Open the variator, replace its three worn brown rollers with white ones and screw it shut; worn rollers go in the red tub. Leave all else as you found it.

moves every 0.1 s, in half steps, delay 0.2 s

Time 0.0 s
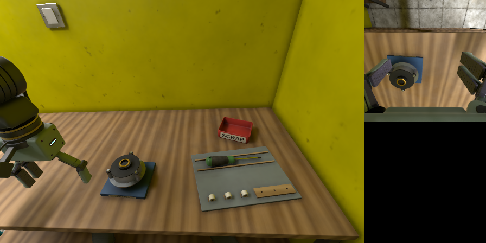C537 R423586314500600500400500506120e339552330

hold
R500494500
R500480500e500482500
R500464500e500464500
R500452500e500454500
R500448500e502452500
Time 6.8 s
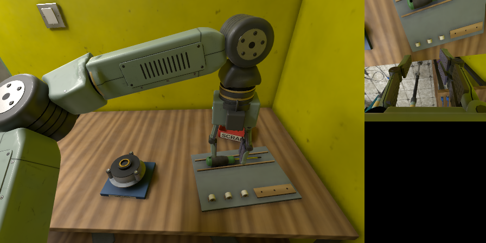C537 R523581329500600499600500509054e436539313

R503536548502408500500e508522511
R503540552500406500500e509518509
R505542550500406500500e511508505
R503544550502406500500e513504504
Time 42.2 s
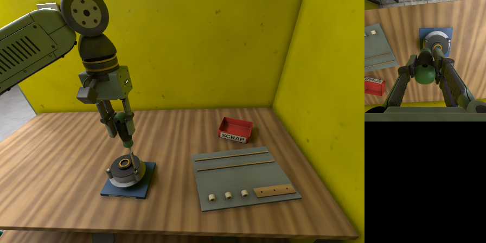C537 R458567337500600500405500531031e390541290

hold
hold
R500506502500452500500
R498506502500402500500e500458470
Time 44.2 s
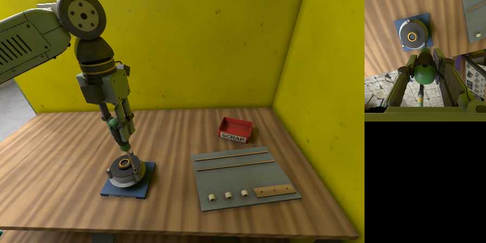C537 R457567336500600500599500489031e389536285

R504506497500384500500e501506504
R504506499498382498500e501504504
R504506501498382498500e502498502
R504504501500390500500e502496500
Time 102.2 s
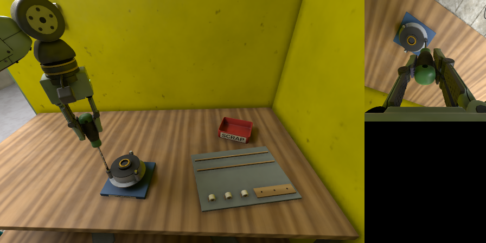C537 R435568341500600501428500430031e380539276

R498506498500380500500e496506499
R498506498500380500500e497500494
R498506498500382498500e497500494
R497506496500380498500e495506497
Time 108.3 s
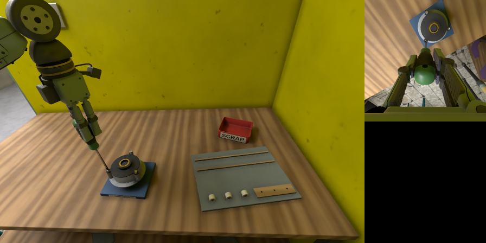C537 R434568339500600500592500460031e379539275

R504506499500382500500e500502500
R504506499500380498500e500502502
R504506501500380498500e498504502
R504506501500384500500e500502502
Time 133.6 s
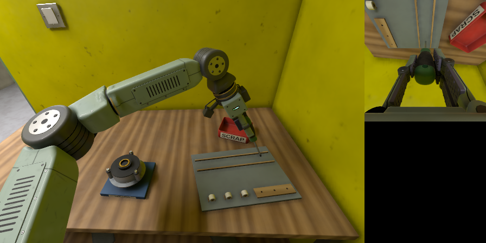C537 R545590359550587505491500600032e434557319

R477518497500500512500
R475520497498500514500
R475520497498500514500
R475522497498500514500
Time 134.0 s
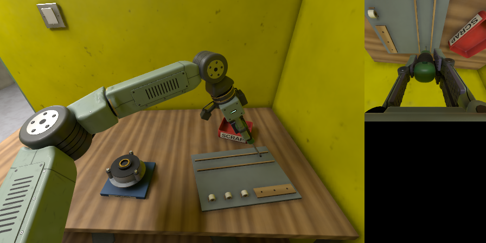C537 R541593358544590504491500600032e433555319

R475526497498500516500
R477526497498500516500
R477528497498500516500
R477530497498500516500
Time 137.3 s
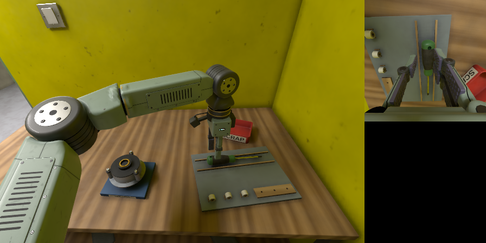C537 R515604353501600501497499600019e434549317

R375464461498520502500
R371472461498520500500e386496447
R374480463498522500500e391506442
R371492461498522502500e394512436
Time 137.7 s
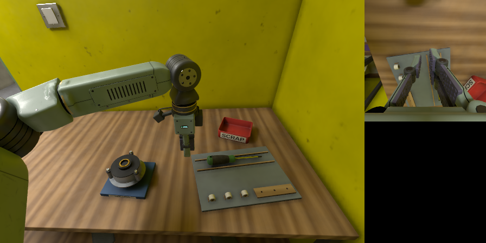C537 R488597345501600501512499599016e410545307

R380500462498520502500
R395508468498518500500
R414514474498514500500
R449520485498508502500
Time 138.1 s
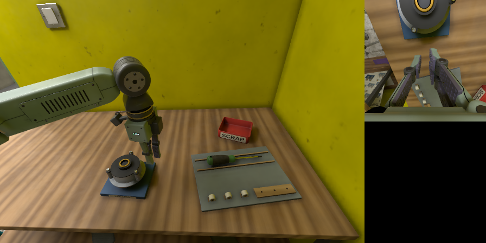C537 R463597338501600501526499596016e388548292

R483526494
R498518500
R500506500498500500500
R500500500
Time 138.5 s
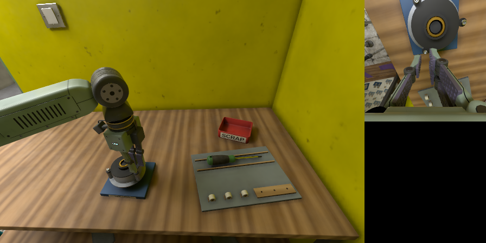C537 R459601336500600501528499596016e383551288

hold
R500502500
R500512500
R500522502
R500524502
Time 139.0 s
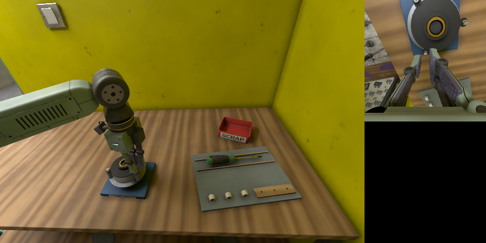C537 R459601336500600500528500596016e383551289

R500518500
R500510500
hold
hold
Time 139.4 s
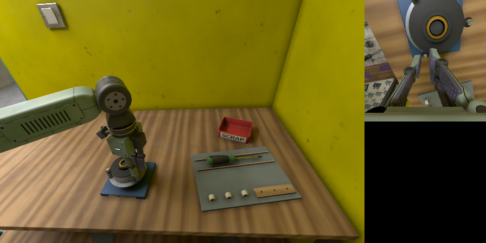C537 R459605336500600500528500596016e383553289

hold
R500500500500500500484
hold
hold
hold
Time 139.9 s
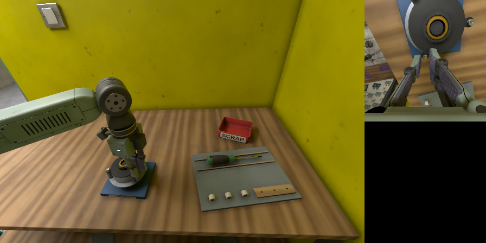C537 R459606337500600500528500596009e383553289

hold
hold
hold
hold
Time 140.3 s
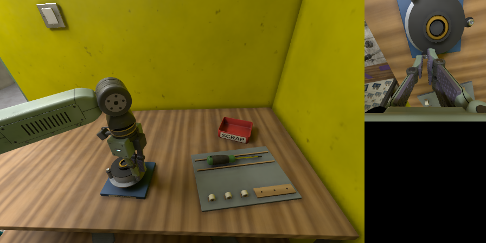C537 R459606337500600500528500596008e383553289

hold
hold
R500500500500492500500
R500500502500476500500
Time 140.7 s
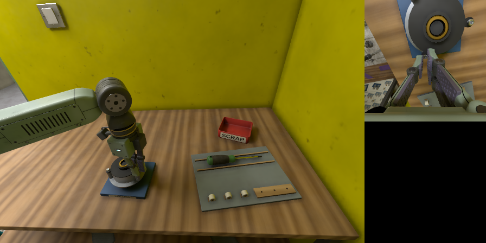C537 R459606337500600500528500596008e383553289

R500500502500464500500
R500498502500462500500e502492498
R500498502500462500500
R500500502500462500500
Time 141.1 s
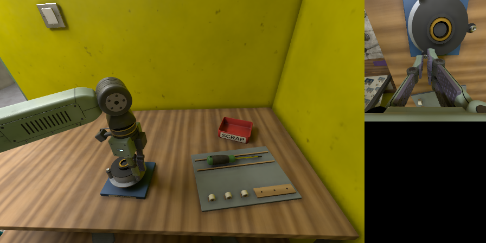C537 R459606337500600500506500600008e383551288

R500498502500470500500
hold
R500498500500496500500
R500498500
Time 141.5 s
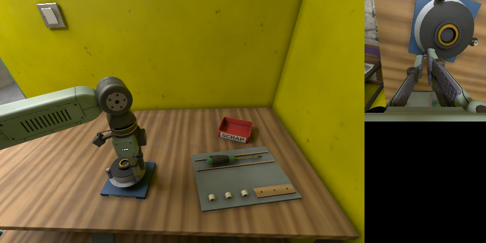C537 R459605337500600500486500599008e384549288

R500494500
R500492500
R500494500
R500496500
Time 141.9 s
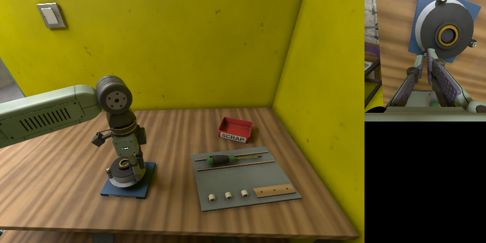C537 R459604337500600500485500599008e384548288

hold
hold
hold
R502480500500502500500
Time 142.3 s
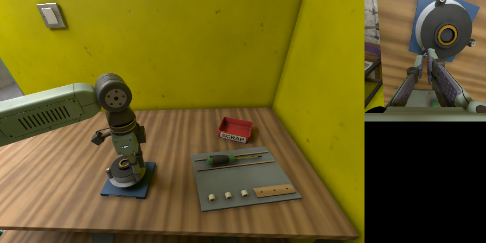C537 R459604337500600500485500599008e384548288

R514462498500504500500
R553466493500516500500
R593482487500528500500e556492553
R623492485500536500500e576496570
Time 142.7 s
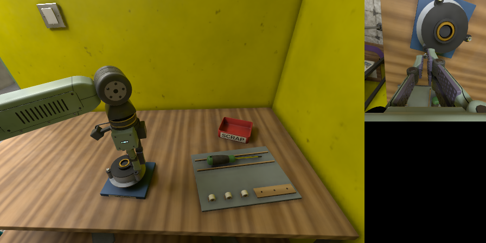C537 R467597336500600500494500600007e387545290

R631498484500540500500e588496571
R635504483500540500500e598498567
R635510481500540498500e605504562
R637516481502542498500e611510557
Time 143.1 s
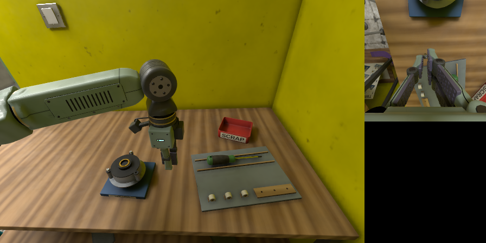C537 R492597333499600500519501598007e407544305

R635520483502542498500
R635528483500540498500
R635534483500540498500
R627538484502538498500
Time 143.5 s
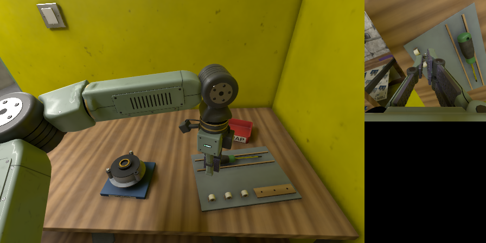C537 R522602329499600499549501587007e433547316

R625542485502538498500
R611542487502534498500
R583538491502526498500
R548534495502514498500
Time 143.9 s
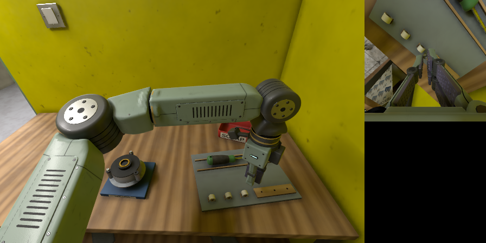C537 R550611325499600500572501569007e458552319

R516530502500504498500e513524504
R503520504500502498500
hold
hold
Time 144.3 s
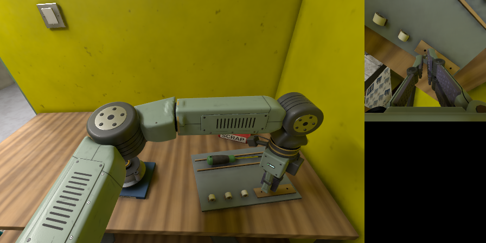C537 R555616325500600500576500565007e464557319

hold
hold
hold
R498500500
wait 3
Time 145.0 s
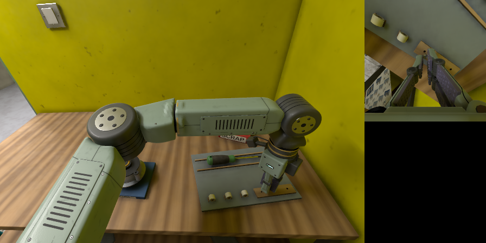C537 R554616325500600500576500565007e464557319

R498502500
R498508500
R498512500
R498512500
R500510500
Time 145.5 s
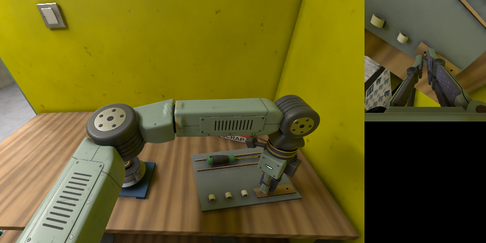C537 R554618325500600500576500565007e464557320

R500510500
R500510500
R500510500
R500512500
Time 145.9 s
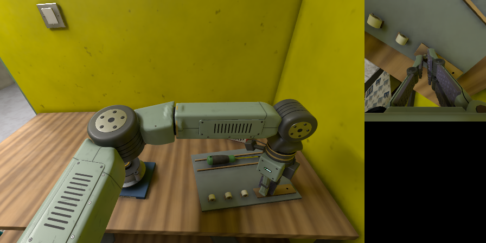C537 R554619325500600500576500565007e463558320

R500500500
hold
hold
hold
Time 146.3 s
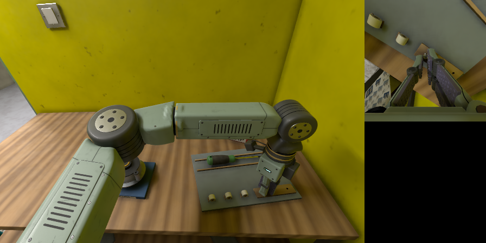C537 R554619325500600500576500565007e463558320

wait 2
R500502502
hold
R498502502
R500502502
R502502502
hold
R504502497
